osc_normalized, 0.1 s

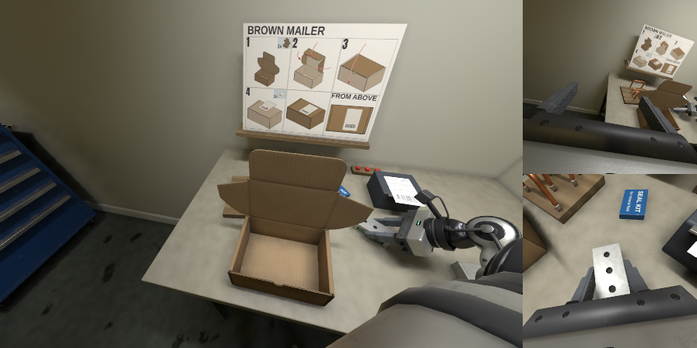R 242 -429 25, 65 27 -71, 39 -92 0, 48. L 314 294 377, 77 -56 -30, -58 -81 4, 110. Base. Head -22 42. Camera 118 -31 471, 69 -28 -67, -37 -93 0

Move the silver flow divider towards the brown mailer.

[0.002, 0.000, -0.005, -0.003, 0.001, -0.013, -0.16, 0.000, 0.000, 0.000, 0.000, 0.000, 0.000, -1.00, 0.000, 0.000, 0.000, 0.000, 0.000]
